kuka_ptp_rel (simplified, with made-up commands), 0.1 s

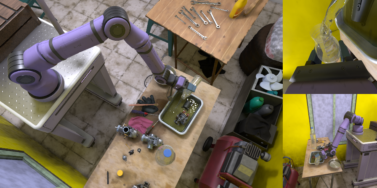R joints -48 70 -16 89 36 -46 -83, 923 348 106, 94 16 -31, -32 7 -95, 49. Camera 939 -145 1099, -24 30 -92, 86 51 -5

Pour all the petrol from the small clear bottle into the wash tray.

PTP_REL {A1 0.30, A2 -0.08, A3 0.40, A4 -0.01, A5 0.05, A6 -0.16, A7 0.82}
GRIP(46.1)
